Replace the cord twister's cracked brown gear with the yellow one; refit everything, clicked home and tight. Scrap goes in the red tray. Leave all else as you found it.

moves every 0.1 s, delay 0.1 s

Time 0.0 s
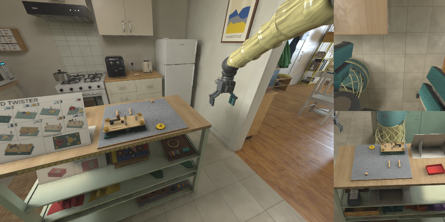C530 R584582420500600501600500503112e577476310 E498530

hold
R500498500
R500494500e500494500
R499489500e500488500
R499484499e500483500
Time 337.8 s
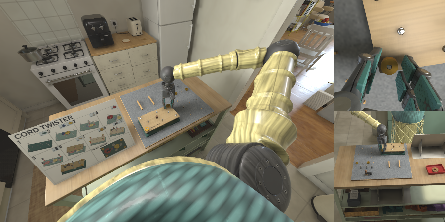C550 R502650397500600500401500485036e615558374 E464550

R499499499500451500500
R500500499500457500500
R500500500500475500500
hold
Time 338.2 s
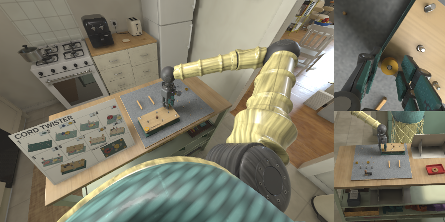C550 R502650397499600500435499424036e615558374 E464550

hold
R499499499500501500464
hold
hold
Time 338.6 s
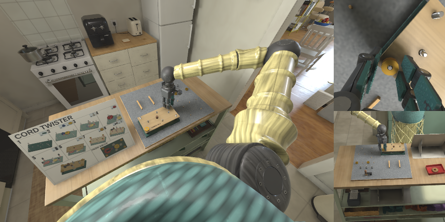C550 R502650397499600500440499420036e615557374 E464550

R500500500
hold
R500500500500515500500e500503500
R500500500500536500500
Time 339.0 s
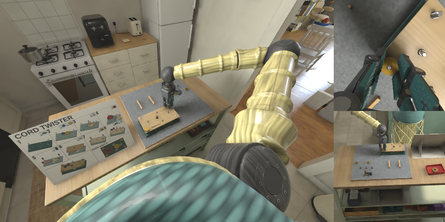C550 R502650397499600500440499420023e615557374 E464550

R500500500500548500500
R500500500500551500500e499501500
R500500500500551499500
R500500500500551499500e498502501
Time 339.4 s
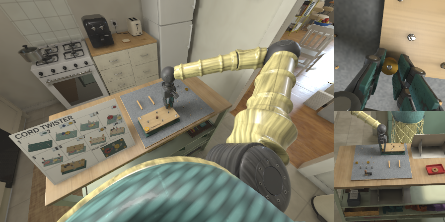C550 R502650397499600500404499472023e616558374 E464550

R500500500500551499500
R500500500501550500500
R500500500501550499500
R500500500500551499500e499502501
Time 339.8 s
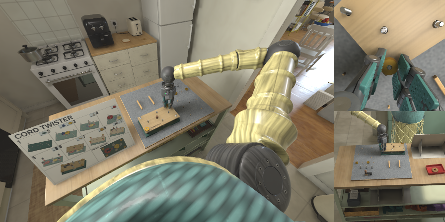C550 R502650397499600500412499548023e616558374 E464550

R500500500500551500500
R500500500500551500500
R500500500500551500500
R500500500500551499500e501502500
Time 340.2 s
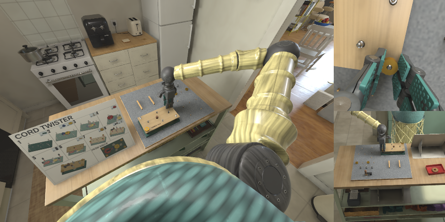C550 R502650397499600500471499596023e616558374 E464550

R500500500500550499500
R500500500500550500500
R500500500500551500500
R500500500500551500500e500501500
